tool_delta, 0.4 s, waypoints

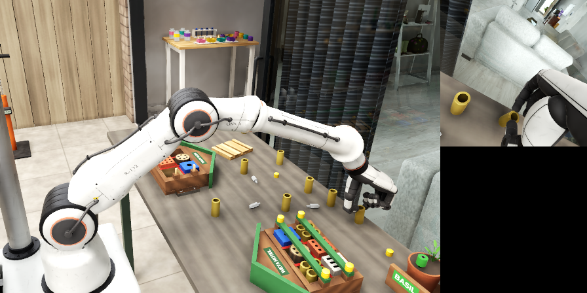R 455 677 973, 0 100 0, 93 0 36, 8, tips 24 44 154, 26 85 156, 9 61 102, -14 57 91, -30 56 82. Base. Camera 720, 2 44 90, 100 -4 0

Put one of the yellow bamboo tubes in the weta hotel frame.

R503496484500500500492t501509497i501492497m500500493r500501494l500502495
